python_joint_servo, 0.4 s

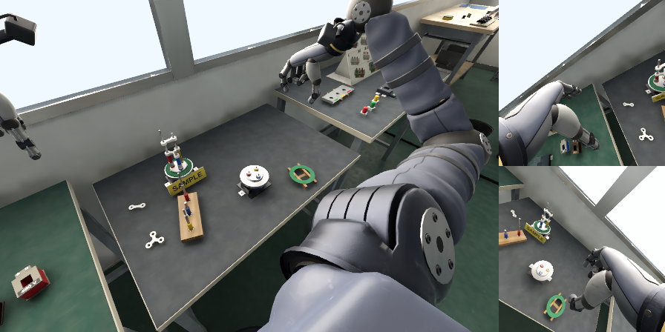R joints -47 72 85 110 87 -92 4, 357 -544 401, 0 0 -100, 100 -4 0, 43, tips 15 6 122, 15 84 118, 6 44 75, -10 40 67, -21 40 59. L joints 98 10 -71 79 59 -97 62, 610 -19 432, 0 0 -100, -100 0 0, 96, tips 15 12 123, 21 -106 124, 4 -106 125, -13 -107 122, -28 -104 102. Torso joints 740. Base. Head -49 46. Camera 103 -61 673, 46 -52 -72, -75 -66 0
right.servo_j([-0.816, 1.256, 1.490, 1.917, 1.526, -1.607, 0.062])
right.gripper.move(0.043)
right.move_thumb(0.015, 0.006, 0.122)
right.move_index(0.015, 0.084, 0.118)
right.move_middle(0.006, 0.044, 0.075)
right.move_ring(-0.010, 0.040, 0.067)
right.move_little(-0.021, 0.040, 0.059)
left.servo_j([1.708, 0.170, -1.233, 1.377, 1.030, -1.687, 1.088])
left.gripper.move(0.096)
left.move_thumb(0.015, 0.012, 0.123)
left.move_index(0.021, -0.106, 0.124)
left.move_middle(0.004, -0.106, 0.125)
left.move_ring(-0.013, -0.107, 0.122)
left.move_little(-0.028, -0.104, 0.102)
torso.move(0.740)
base.move(0.000, 0.000, 0.000)
head.move(-0.849, 0.799)

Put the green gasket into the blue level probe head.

right.servo_j([-0.815, 1.130, 1.297, 1.919, 1.405, -1.420, 0.006])
right.gripper.move(0.018)
right.move_thumb(0.017, 0.025, 0.107)
right.move_index(0.017, 0.068, 0.108)
right.move_middle(0.006, 0.043, 0.075)
right.move_ring(-0.010, 0.040, 0.066)
